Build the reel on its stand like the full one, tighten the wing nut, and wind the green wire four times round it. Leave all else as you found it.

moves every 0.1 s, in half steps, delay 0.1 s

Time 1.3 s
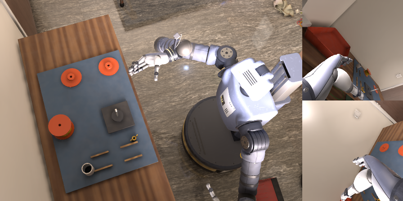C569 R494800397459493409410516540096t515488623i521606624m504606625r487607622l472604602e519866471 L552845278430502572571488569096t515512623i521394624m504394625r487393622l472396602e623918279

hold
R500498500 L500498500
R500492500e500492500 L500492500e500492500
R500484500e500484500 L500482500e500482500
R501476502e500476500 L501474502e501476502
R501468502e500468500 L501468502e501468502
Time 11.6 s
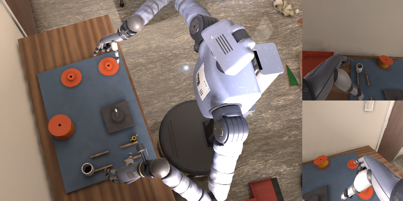C569 R449832434479579442406500533070t515489623i516604624m506544575r490540567l479539561e529816517 L469832310462579549580501560096t515512623i521394624m504394625r487393622l472396602e567842272

R453540501504512498500t500514500i500485496l500500499 L501542506
R436554502507518496500t500512494i500486490 L499544507
R427562501506520495500t500513487i500486484 L500532504
R425564501507520496500t501513490i500493496 L501514502499500498500
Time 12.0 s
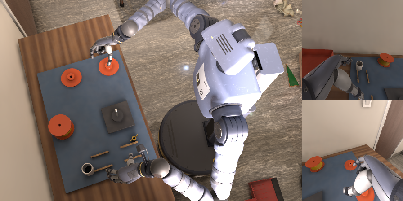C569 R438842435476581447409501542043t515506622i515584618m506544574r490540566l478539560e521827508 L469841311463579549580500560096t515512623i521394624m504394625r487393622l472396602e571845274

R425564501507520496500t500514497i501489499m500500497r500501498l501500498
R425562501507520496500t500502495i500499496m501500500r500501500l501500500
R425564501509520496500t500504496i501496497m500500499r500500499l500500499
R423564502509522496500t500510493i501492496m500500498r500500498l500500498e458522438
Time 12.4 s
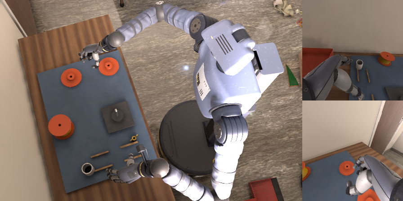C569 R421856435472585455417501555027t516518612i516575611m506544573r490541565l479539559e512835495 L469842311463579549580500560096t515512623i521394624m504394625r487393622l472396602e571845274

R423564502507522496500t500498500i500502500m500500501r500500501l500500501e457516436
R425562501508520498500t500502500i500497497m500500499r500500499l500500499e458514434
R436554501508518498500t500493498i499507497m500500502r500500502l500500502
R450542502505514497500t500495497i500505498
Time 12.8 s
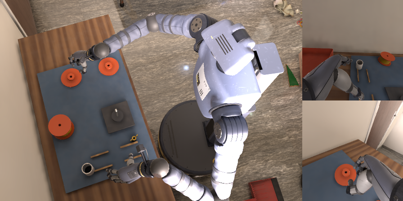C569 R404870436469588465426500567023t516520610i516573609m506544573r490540565l479539559e503838481 L469842311463579549580500560096t515512623i521394624m504394625r487393622l472396602e571845274

R470526502502508499500t500495498
R487508502501504502500
hold
hold
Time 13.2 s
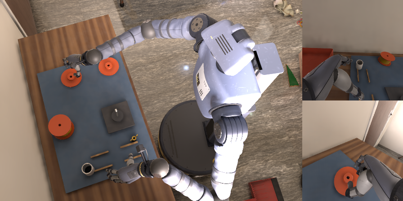C569 R398875436467589468429499571031t516515608i516579608m506544574r490540566l478539560e501838477 L469842311463579549580500560096t515512623i521394624m504394625r487393622l472396602e571845274

R500504500
R496526496
R491546491
R488554490
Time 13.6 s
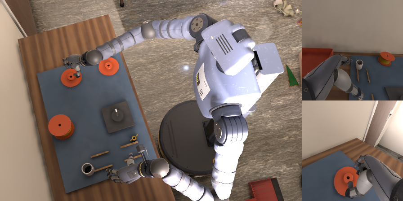C569 R398879436467589468430499571031t516515608i516579608m506544574r490540566l478539560e501840475 L470842311463579549580500560096t515512623i521394624m504394625r487393622l472396602e571845274

R489552492
R495540494
R499526498
R500512500
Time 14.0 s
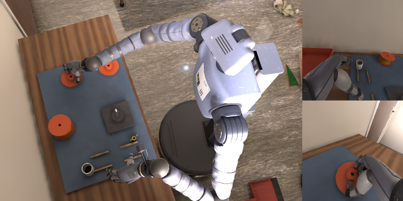C569 R396889434467589468430499571031t516515607i516579608m506544574r490540566l478539560e501842471 L469842311463579549580500560096t515512623i521394624m504394625r487393622l472396602e571845274

hold
R500506500
hold
Rt499502500i500496500
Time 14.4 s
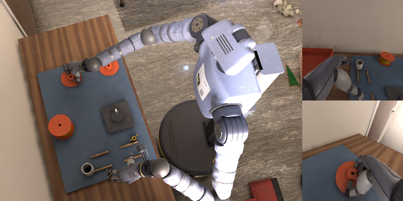C569 R396889434467589468430499571031t517516607i516579608m506544574r490540566l478539560e501842470 L470842311463579549580500560096t515512623i521394624m504394625r487393622l472396602e571845274

Rt499504499i500495499
hold
Rt500506500i501495500
Ri500500501
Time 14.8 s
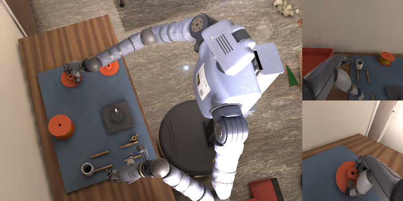C569 R396889434467589468430499571025t516519606i516574607m506544573r490540566l478539560e501842470 L470842311463579549580500560096t515512623i521394624m504394625r487393622l472396602e571845274

Ri500501500
Rt499500499i500497499
Rt499503499i501493498m500500498r500500498l501500498
Rt500507498i502489497m500500497r500500497
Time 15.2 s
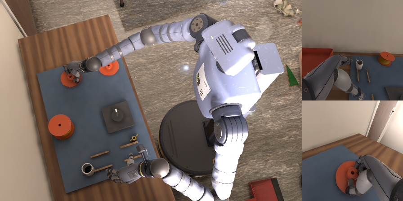C569 R396889434467589468430499571023t517520606i516573607m506544573r490540566l479539560e501842470 L470842311463579549580500560096t515512623i521394624m504394625r487393622l472396602e571845274

Rm500500497l501500497
Rt500509498i501491497m500500497r500500497l501500497
R500494500t500510498i501490497m500500497r500500497
R502484499m500500497r500500497l500500498
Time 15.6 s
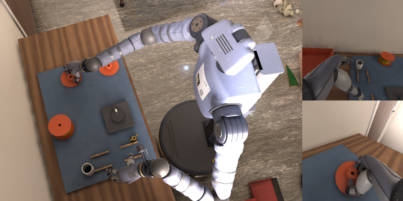C569 R396889434467589468430499571022t517521607i517572607m506544569r490540562l479539556e501842470 L470842311463579549580500560096t515512623i521394624m504394625r487393622l472396602e571845274

R508470494t500508498i502491498m500500497r500500497l500500498e498490514
R519458484500498500500t500505498i501494498m500500497l500500498
R538450468500494500500i501495498m500500497r500501497l500501498
R557448454500490500500t500506498i501494498m500500497l500501498
